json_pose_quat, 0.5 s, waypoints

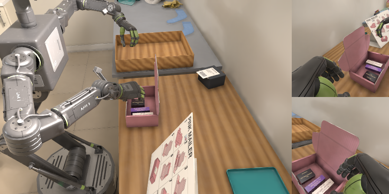R 428 -136 986, -1 44 -90, 88 43 21, 38, tips 15 19 125, 21 72 125, 4 72 125, -13 73 122, -27 76 109. L 395 264 1036, -3 -45 -89, -86 47 -21, 34, tips 15 -22 125, 21 -71 125, 4 -71 125, -13 -72 122, -28 -74 109. Base. Camera 510 -961 1639, -2 78 -62, 100 0 -3
{"right": {"position": [0.428, -0.136, 0.986], "rotation": [0.119, -0.496, -0.838, -0.195], "gripper": 0.038, "thumb": [0.015, 0.019, 0.125], "index": [0.021, 0.072, 0.125], "middle": [0.004, 0.072, 0.125], "ring": [-0.013, 0.073, 0.122], "little": [-0.027, 0.076, 0.109]}, "left": {"position": [0.395, 0.264, 1.036], "rotation": [0.124, 0.476, -0.849, 0.193], "gripper": 0.034, "thumb": [0.015, -0.022, 0.125], "index": [0.021, -0.071, 0.125], "middle": [0.004, -0.071, 0.125], "ring": [-0.013, -0.072, 0.122], "little": [-0.028, -0.074, 0.109]}, "base": [0.000, 0.000, 0.000]}

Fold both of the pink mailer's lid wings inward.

{"right": {"position": [0.481, -0.201, 0.974], "rotation": [0.292, -0.616, -0.671, -0.291], "gripper": 0.034, "thumb": [0.015, 0.022, 0.125], "index": [0.021, 0.071, 0.125], "ring": [-0.013, 0.072, 0.122], "little": [-0.027, 0.074, 0.109]}, "left": {"position": [0.491, 0.244, 0.970], "rotation": [0.319, 0.568, -0.710, 0.268], "index": [0.021, -0.072, 0.125], "little": [-0.027, -0.074, 0.109]}}
